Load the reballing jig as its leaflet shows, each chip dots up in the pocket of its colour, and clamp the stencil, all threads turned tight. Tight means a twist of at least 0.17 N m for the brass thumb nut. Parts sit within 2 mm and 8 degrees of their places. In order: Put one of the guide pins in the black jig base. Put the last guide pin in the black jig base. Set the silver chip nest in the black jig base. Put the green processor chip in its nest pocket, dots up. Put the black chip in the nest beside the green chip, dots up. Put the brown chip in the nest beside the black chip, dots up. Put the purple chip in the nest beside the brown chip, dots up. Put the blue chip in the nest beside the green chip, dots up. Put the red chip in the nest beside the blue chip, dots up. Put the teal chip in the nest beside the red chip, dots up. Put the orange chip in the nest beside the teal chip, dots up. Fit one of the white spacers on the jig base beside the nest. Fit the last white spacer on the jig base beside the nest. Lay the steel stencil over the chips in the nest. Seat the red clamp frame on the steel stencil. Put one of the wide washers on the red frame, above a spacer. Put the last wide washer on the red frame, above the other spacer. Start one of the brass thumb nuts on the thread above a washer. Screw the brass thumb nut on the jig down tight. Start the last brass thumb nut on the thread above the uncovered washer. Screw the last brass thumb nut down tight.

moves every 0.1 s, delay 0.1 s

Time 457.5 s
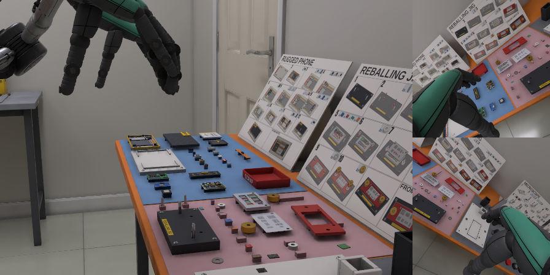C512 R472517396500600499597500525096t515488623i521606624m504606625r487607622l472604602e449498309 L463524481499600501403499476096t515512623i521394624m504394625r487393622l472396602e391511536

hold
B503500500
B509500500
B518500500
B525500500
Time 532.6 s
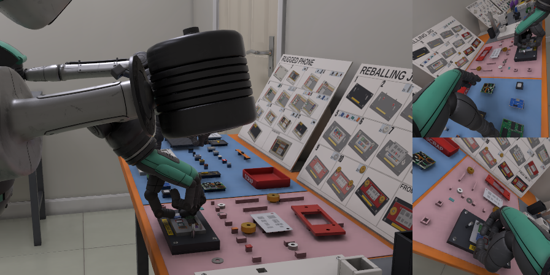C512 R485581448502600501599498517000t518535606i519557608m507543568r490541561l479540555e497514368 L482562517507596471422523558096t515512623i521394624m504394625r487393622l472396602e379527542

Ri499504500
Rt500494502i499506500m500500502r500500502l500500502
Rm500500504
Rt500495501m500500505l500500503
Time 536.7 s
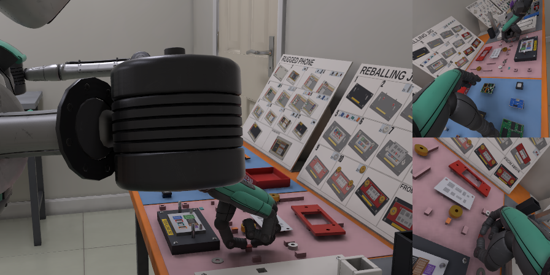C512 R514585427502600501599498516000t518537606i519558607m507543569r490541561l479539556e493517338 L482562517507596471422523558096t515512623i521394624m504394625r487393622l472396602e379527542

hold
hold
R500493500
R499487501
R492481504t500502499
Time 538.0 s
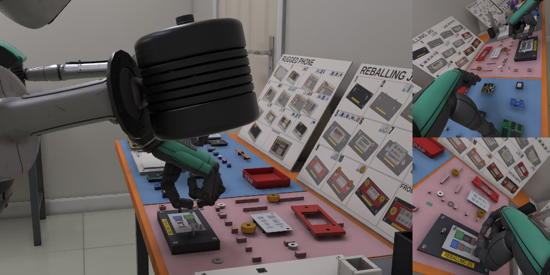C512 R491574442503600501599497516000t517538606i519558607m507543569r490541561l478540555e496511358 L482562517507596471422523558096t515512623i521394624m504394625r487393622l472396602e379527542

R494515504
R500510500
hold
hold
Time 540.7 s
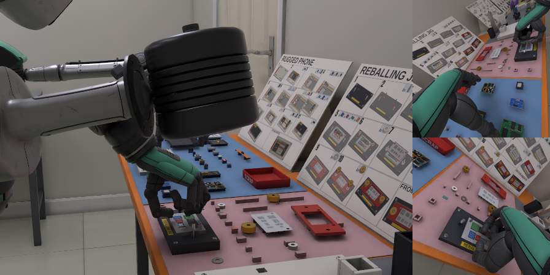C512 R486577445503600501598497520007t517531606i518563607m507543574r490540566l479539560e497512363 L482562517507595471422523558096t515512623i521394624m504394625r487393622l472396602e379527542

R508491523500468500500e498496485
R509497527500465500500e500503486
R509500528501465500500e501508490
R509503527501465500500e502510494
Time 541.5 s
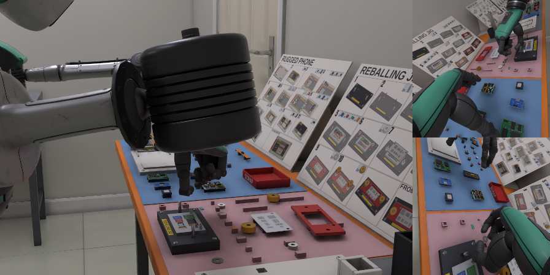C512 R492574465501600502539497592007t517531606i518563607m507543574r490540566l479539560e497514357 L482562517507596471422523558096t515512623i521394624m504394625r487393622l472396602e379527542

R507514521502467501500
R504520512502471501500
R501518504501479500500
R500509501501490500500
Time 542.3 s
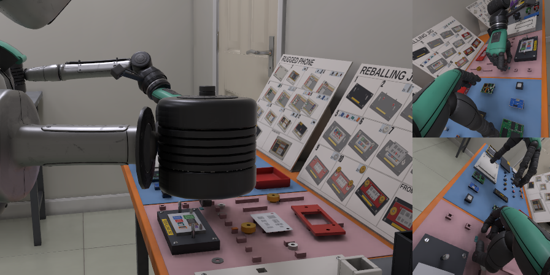C512 R495582474498600505484495599007t517531606i518563607m507543574r490540566l479539560e498527364 L482562517507596471422523558096t515512623i521394624m504394625r487393622l472396602e379527542

R499503500
R499506500
R499510500
R500512500e500501501
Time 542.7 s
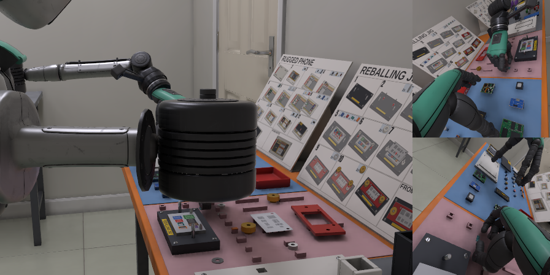C512 R495585474498600505484495599007t517531606i518563607m507543574r490540566l479539560e498529365 L482562517507596471422523558096t515512623i521394624m504394625r487393622l472396602e379527542

R500509500e500499501
hold
Rt500499502i500500501
hold
Rt500501502i500498501
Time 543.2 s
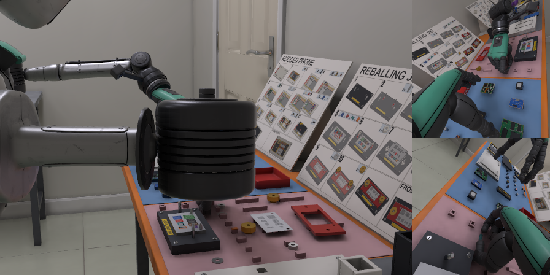C512 R495586474498600505484495599007t517531605i518563607m507543574r490540566l479539560e498528365 L482562517507596471422523558096t515512623i521394624m504394625r487393622l472396602e379527542

Rt500504501i500495500
hold
Ri500495500
Ri500495500
hold
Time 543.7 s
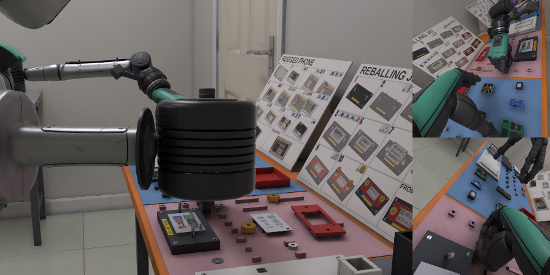C512 R495586474498600505484495599003t517533606i518559608m507543574r490540566l479539560e498528365 L482562517507596471422523558096t515512623i521394624m504394625r487393622l472396602e379527542

Rt500503500i500495500
Ri500496500
Rt500503500i500496500
R500503499499501500500t500503500
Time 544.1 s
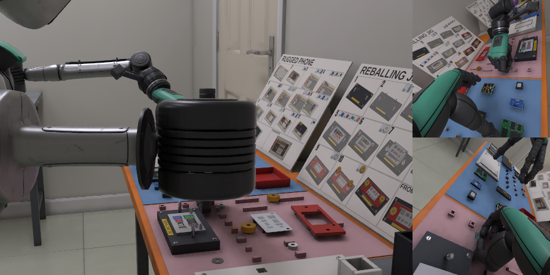C512 R495586475498600505484495599000t517536606i519554607m507543574r490540566l479539560e498528365 L482562517507596471422523558096t515512623i521394624m504394625r487393622l472396602e379527542

Rt500503501
Rt500503501
Rt500504500
Rt500504500i500498500
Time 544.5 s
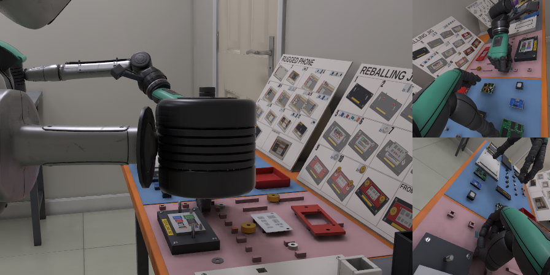C512 R495586475498600504485495599000t517539606i519553607m507543574r490540566l479539560e498528365 L482562517507596471422523558096t515512623i521394624m504394625r487393622l472396602e379527542

Rt500499500i500499500
Rt501502498i501497498m500500499r500500499l500500499
Rt501505497i501494497m500500497r500500497l500500497
Rt501507496i501492496
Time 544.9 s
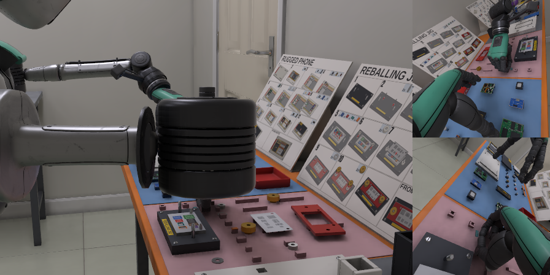C512 R495586475498600504485495599000t518540605i519552607m507543573r490540565l479539559e498528365 L482562517507596471422523558096t515512623i521394624m504394625r487393622l472396602e379527542

Ri501493497m500500497r500500497
Rm500500497r500500497l501501497
Rm500500497
Rm500500497r500500497
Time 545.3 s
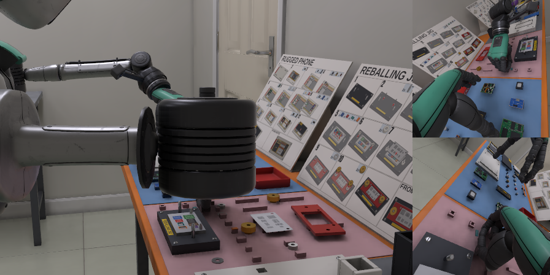C512 R495586475498600504485495599000t518541605i519551606m507543570r491540562l479539556e498528365 L482562517507596471422523558096t515512623i521394624m504394625r487393622l472396602e379527542

Rm500500497r500500497l500500498
Ri501494497
Rt501503498i501498498m499500500r499500500l501500500
Rt500496500i499506500m499500505r500500502l500500503
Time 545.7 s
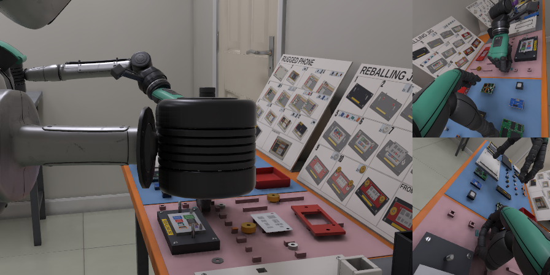C512 R495586475498600504485495599000t518541605i519551606m507543566r491540558l479540553e498528365 L482562517507596471422523558096t515512623i521394624m504394625r487393622l472396602e379527542

Rt500491502i498511501r500501505l500499503
Rt500490503m500500503r500500504
Rt500491504i499509503m500500502r500500503l500500502
Rt500492502i499506502m500500502r500500502l500500502
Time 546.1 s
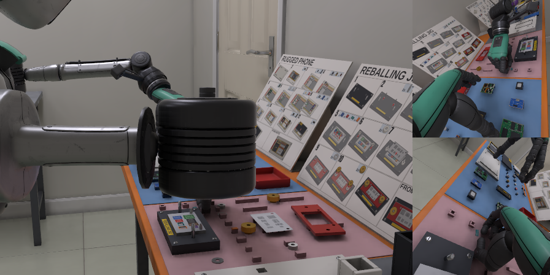C512 R495586475499600504485495599002t518535605i518561607m506543571r490540563l479539556e498528365 L482562517507596471422523558096t515512623i521394624m504394625r487393622l472396602e379527542

Rt500493502r500500502
R500502499t500493502i499503501m500500502l500500502
R500494499t500495501i499501500r499500502
R500486499t500501500i500497499r499501500
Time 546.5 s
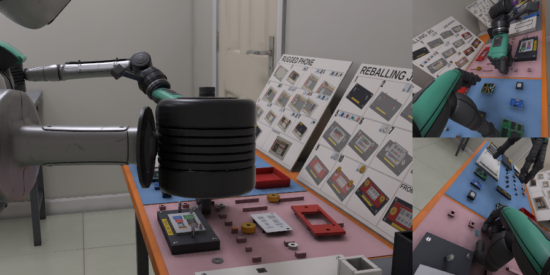C512 R495586475498600504485496599008t517531606i518564608m506543573r491540565l478539558e498528365 L482562517507596471422523558096t515512623i521394624m504394625r487393622l472396602e379527542

R500487499t501509497i502491496m500500498r500501498l501500498
Rt501514494i502488494m500500497r500500497
R500499500t500499500i500500501m500501501r500500501l500500501
Rt500495502i499506503m500500502l500500502
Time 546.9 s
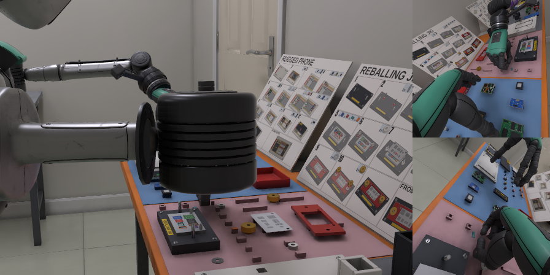C512 R495582474498600504485496599000t518539603i519555604m506543571r490540564l479539557e498526364 L482562517507596471422523558096t515512623i521394624m504394625r487393622l472396602e379527542

Rt499492504r500500502
Rm500500501r500500501
R499498500500505500500t500499500i500499500
R498495499500514500500t500504499i500495499m500500499r500500499l500500499
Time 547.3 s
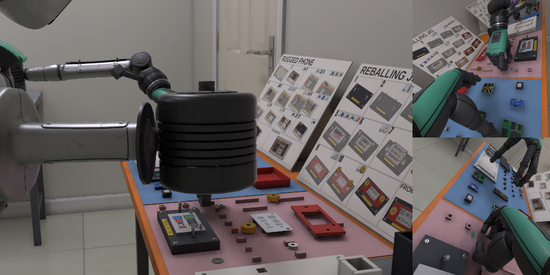C512 R495582474498600504486496599007t517531606i518563607m506543574r490540566l479539559e498526365 L482562517507596471422523558096t515512623i521394624m504394625r487393622l472396602e379527542

R497494499500523500500t500502500i500499500m500500501r500500499l501500500
R496497499500530500500t501506498i501496498m500500498r500500498l500500499
R496499499500533500500t500499501i500501501m500500501r500500501l500500501
R497499500500533500500
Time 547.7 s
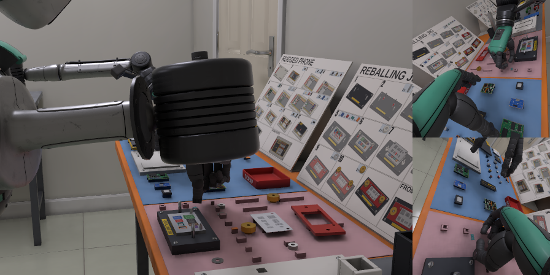C512 R494581474500600504521496598001t518535605i519559607m506543573r490540565l479539559e498519364 L482562517507596471422523558096t515512623i521394624m504394625r487393622l472396602e379527542

R497498500500533499500
R497499499500534499500
R496500499500534500500e497495524
R496501500500534500500e496496528
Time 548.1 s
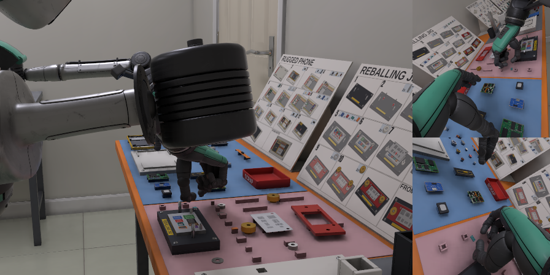C512 R493581474502600504565496576004t518533606i518561608m506543574r490540566l478539560e497516369 L482562517506596471422523558096t515512623i521394624m504394625r487393622l472396602e379527542

R498502500500532500500e495499529
R498504500500529500500
R499504500499521500500
R499503500499510500500
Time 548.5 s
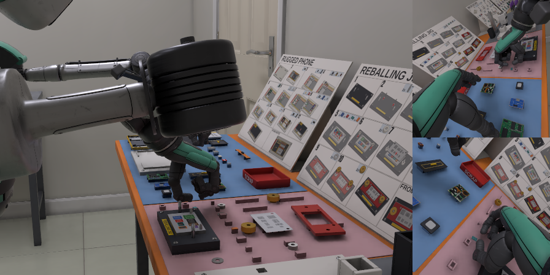C512 R492582474503600503592496538004t518533607i518561608m506543574r490540566l478539560e495516382 L482562517507596471422523558096t515512623i521394624m504394625r487393622l472396602e379527542

hold
hold
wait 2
R500503500
R500506500
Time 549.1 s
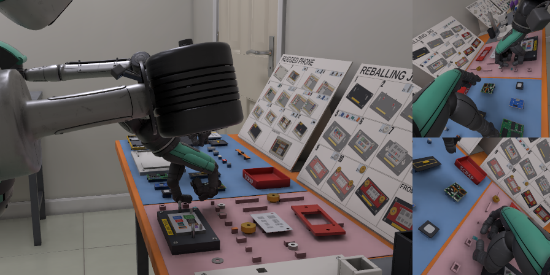C512 R492582474503600502593496536004t518533607i518561608m506543574r490540566l478539560e495517383 L482562517507596471422523558096t515512623i521394624m504394625r487393622l472396602e379527542

R500510500
R500511500
R500508500
hold
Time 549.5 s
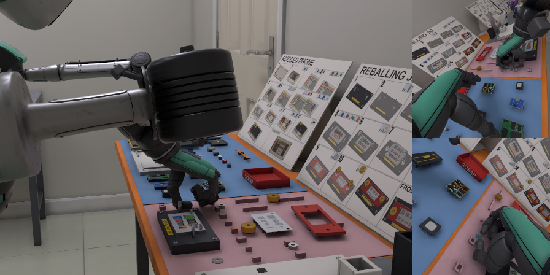C512 R492586474503600502593496536004t517533606i518561608m506543574r490540566l478539560e495519384 L482562517507596471422523558096t515512623i521394624m504394625r487393622l472396602e379527542

hold
hold
Rt500505500i500495500
hold
hold
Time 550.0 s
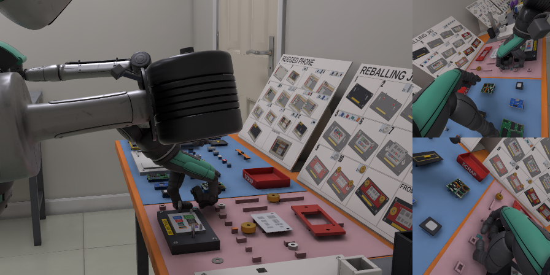C512 R492586474503600502593496536003t517533606i518560608m506543574r490540566l478539560e495519384 L482562517507596471422523558096t515512623i521394624m504394625r487393622l472396602e379527542

Ri500495500
Rt500501501
Ri500496501
Rt500498499i500499499r500500499
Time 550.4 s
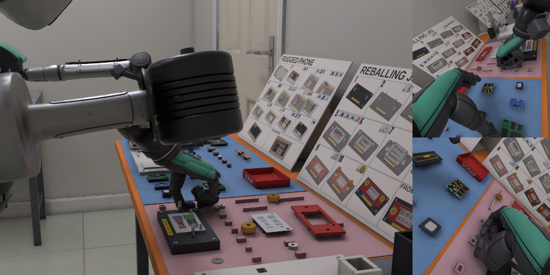C512 R492586474504600503593496536000t517538606i519556608m506543574r490540566l478539560e495519384 L482562517507596471422523558096t515512623i521394624m504394625r487393622l472396602e379527542

R499503499t501501498i501497498m500500498r500500497l501500498
Rt501502498m500500497
Ri501496499m500500497r500500497l501500497
Rt500503499m500500497r500500497l501500497
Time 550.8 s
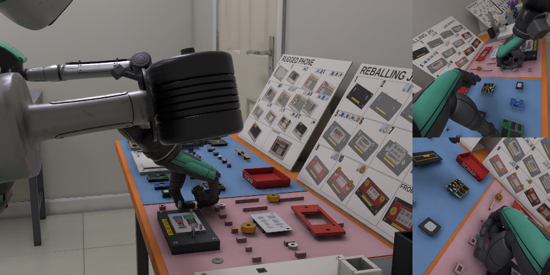C512 R492586474504600502593496536000t518537605i519555607m506543572r490540564l479539558e495519384 L482562517507596471422523558096t515512623i521394624m504394625r487393622l472396602e379527542

Rm500500497r500500497
Rm500500497r500500497l501500498
R499497500m500500497r500500497l500500498
R499489500500501501500e499492500
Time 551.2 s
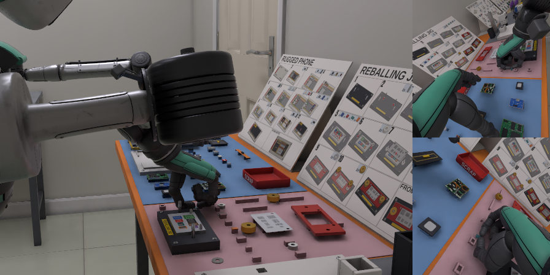C512 R492586474504600502593496536000t518537605i519555607m506543569r490540561l479539555e495519384 L482562517507596471422523558096t515512623i521394624m504394625r487393622l472396602e379527542

R499479494500502500500i500496498m500500497r500501498l500500498e499486495
R497471485500504500500t500504498r500501498l500501498e500484489
R495472473500506500500m500501498e502485480
R494481461499506500500r499501499l500501499e504489471
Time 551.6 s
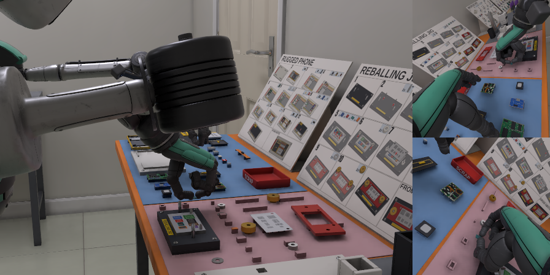C512 R492579471504600502594496533000t518537606i519554608m507543565r490541558l479540553e495514381 L482562517507595471422523558096t515512623i521394624m504394625r487393622l472396602e379527542

R494488453499506500500e503490465
R493492450500507501500
R492498454500507501500
R493509461499506500500
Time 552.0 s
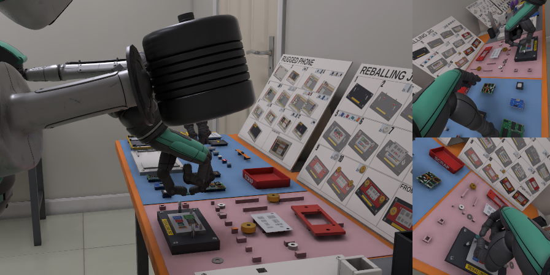C512 R489572450504600503597496523000t518537606i519554608m506544565r490541557l478541552e496510363 L482562517507595471422523558096t515512623i521394624m504394625r487393622l472396602e379527542

R496516473499505500500
R499518487499504500500
R500515496t500503499r500501500l500501500
Rt500502499i500498499m500500501r500501501l500500501
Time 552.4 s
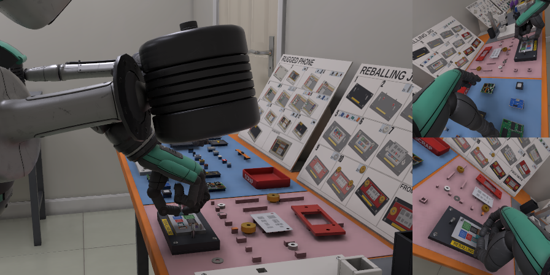C512 R487578440504600502599496516000t518537606i519554608m506544565r490541557l478541552e497514359 L482562517507596471422523558096t515512623i521394624m504394625r487393622l472396602e379527542

Rm500500502r500500502l501500502
Rm500500503
Rr500500502
R499500500
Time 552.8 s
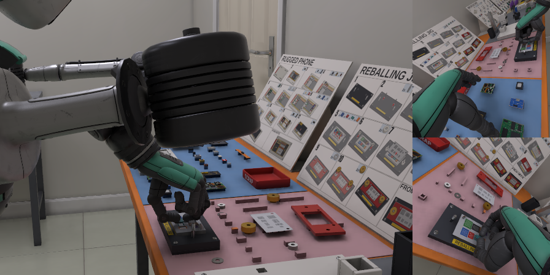C512 R487579440504600501599496516000t518537606i519554608m507544566r490542559l479541554e497514359 L482562517507596471422523558096t515512623i521394624m504394625r487393622l472396602e379527542

R499501500e500496500
R500502499
R500502499
R500502499
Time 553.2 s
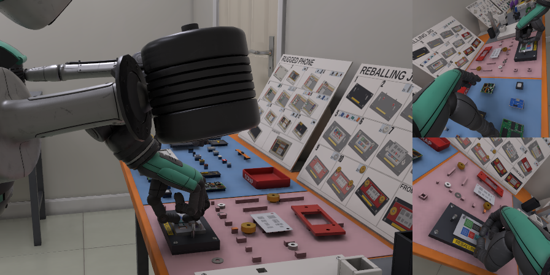C512 R487580440504600501599496516000t518537606i519554608m507544567r490542560l479541554e497513359 L482562517507596471422523558096t515512623i521394624m504394625r487393622l472396602e379527542

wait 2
R500500500
hold
Rt500501500i500499500
Rt500500501i500499500
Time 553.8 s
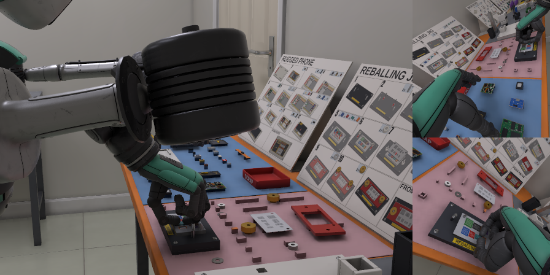C512 R487581440504600501599496516000t518537606i519554608m507544567r490542560l479541554e497513359 L482562517507596471422523558096t515512623i521394624m504394625r487393622l472396602e379527542

Rt500499500i500501500
Rt500498500i500502500
Rt500497500i500503500
Rt500496500i499506500m500500502r500500502l500500502
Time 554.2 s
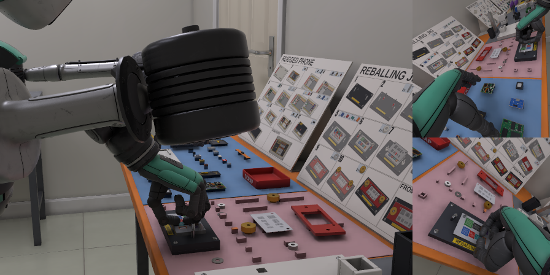C512 R487581440504600501599496516000t518535606i519556608m507544568r490542560l479541554e497513359 L482562517507596471422523558096t515512623i521394624m504394625r487393622l472396602e379527542

Rm500499504l500500503
Rm500499505
Rr500500502
Rm500500502r500500502l500500502
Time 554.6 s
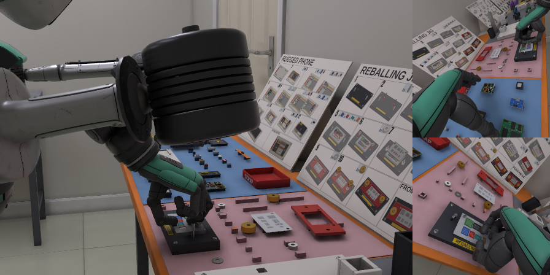C512 R487581440504600501599496516005t518532606i518561608m507543572r490542562l479541557e497513359 L482562517507596471422523558096t515512623i521394624m504394625r487393622l472396602e379527542

R502496500500503500500m500501502r500500502
R506491501500509500500l500499501
R510490503500518501500r500499501l500499501
R513494504500527501500r500499501e498493525
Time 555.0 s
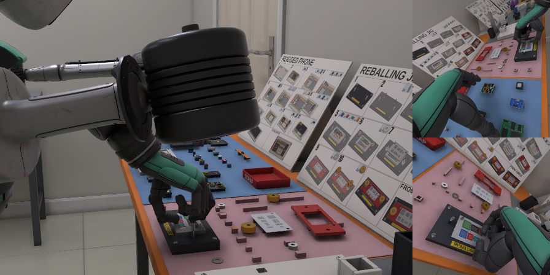C512 R489579440504600501599496510005t518532606i518561608m507544574r490542564l478540558e497513360 L482562517507596471422523558096t515512623i521394624m504394625r487393622l472396602e379527542

R514498505500532500500e494481533
R515499505500533500500r500499501e493483532
R515500504500534500500e495493527
R516500503499534500500e494494526
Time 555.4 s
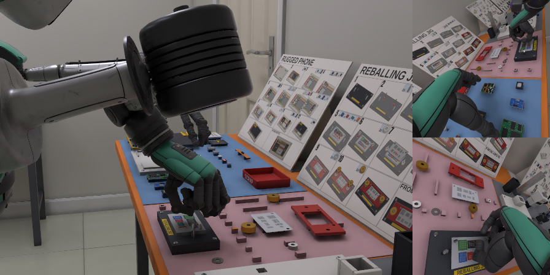C512 R495578442503600500594497467006t518532606i518561608m507544574r490541565l478540559e495508372 L482562517506596471422523558096t515512623i521394624m504394625r487393622l472396602e379527542

R516500504499534500500e496503523
R516500504500533500500
R515502504500533500500
R516503503500533500500
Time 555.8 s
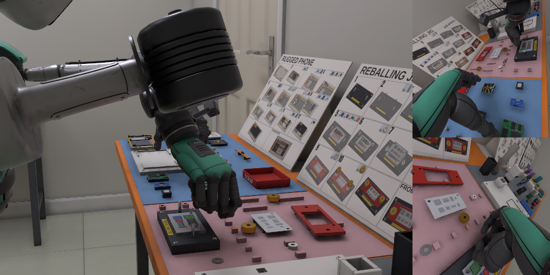C512 R502578444502600498566497425006t518532606i518561608m507544574r490540566l478540559e494509382 L482562517507596471422523558096t515512623i521394624m504394625r487393622l472396602e379527542

R515504503500532500500
R512506503501529500500e496508516
R508505502501521500500e496502511
Re499502505
